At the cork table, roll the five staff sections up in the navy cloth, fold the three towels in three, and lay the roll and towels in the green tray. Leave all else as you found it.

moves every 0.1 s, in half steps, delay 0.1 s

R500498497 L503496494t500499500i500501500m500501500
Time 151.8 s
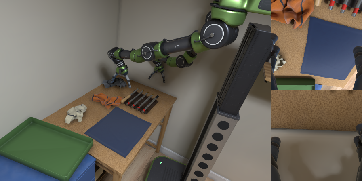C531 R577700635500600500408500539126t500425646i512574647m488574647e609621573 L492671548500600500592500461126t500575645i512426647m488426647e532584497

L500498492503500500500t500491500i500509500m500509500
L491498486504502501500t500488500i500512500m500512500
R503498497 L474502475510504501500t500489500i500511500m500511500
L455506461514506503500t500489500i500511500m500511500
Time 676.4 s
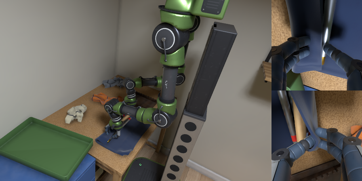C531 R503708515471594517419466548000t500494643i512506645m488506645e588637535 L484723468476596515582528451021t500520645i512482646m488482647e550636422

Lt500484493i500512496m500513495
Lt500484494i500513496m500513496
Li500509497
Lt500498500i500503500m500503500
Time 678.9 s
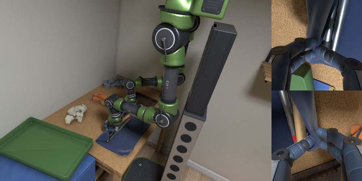C531 R503708515471594517419466548000t500494643i512506645m488506645e588637535 L480714470471594518581535452000t500506641i512493644m488493644e552636421

L490466507
L493474504
L494482503
hold
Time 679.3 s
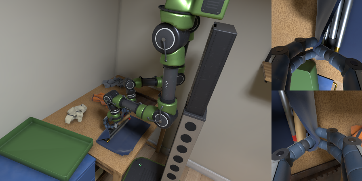C531 R503708515471594517419466548000t500494643i512506645m488506645e588637535 L478709472471594517581534452000t500506641i512493644m488493644e550636422

hold
hold
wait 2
R504498499 L504498499
R508498500501500501500 L504498496
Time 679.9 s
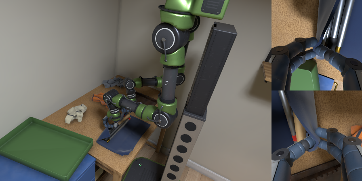C531 R503708515471594517419466548000t500494643i512506645m488506645e588637535 L478708472471594517581534452000t500506641i512493644m488493644e550636422

R516498501 L508498491501500501500
R521498501503500503500 L511498486
R528498500 L515498482503500503500
R531498497501500504500 L520498480501500504500
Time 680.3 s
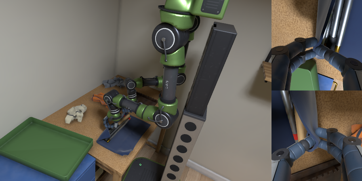C531 R505708516470594518419465548000t500494643i512506645m488506645e590637535 L478708471470594518580535452000t500506641i512493644m488493644e552636421

R533500496503500506500 L521498479503500506500
R531500491504500507500 L523500480504500507500
R532504490504500507500 L525504480504500507500
R531506489504500507500 L525506480504500507500
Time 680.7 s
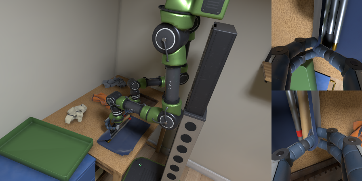C531 R510708515467593519420462547000t500494643i512506645m488506645e595636537 L482708467468593519579538452000t500506641i512493644m488493644e557635418

R531510489504500507500 L525508480504500507500
R531512489504500507500 L525510480506498508500
R530514490504500507500 L525512483504498510500t500488494
R530516490504500507500 L524514484504500510500
